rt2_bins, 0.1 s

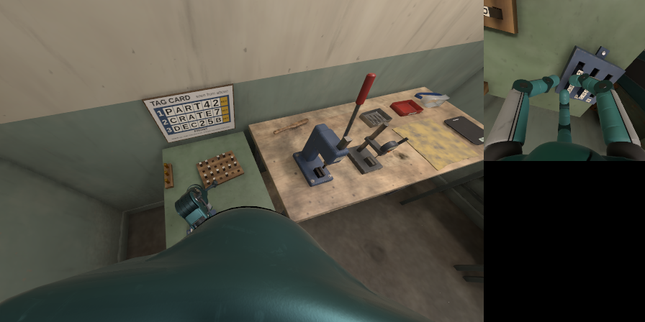R 292 218 93, -4 2 -100, -95 -30 3, 20, tips 0 -18 152, 15 9 153, -16 10 153. Base. Camera 99 9 823, 53 7 -84, 12 -99 0

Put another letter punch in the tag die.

0 145 130 128 130 129 96 220 128 128 128 128 128 128 128 128 128 128 128 128
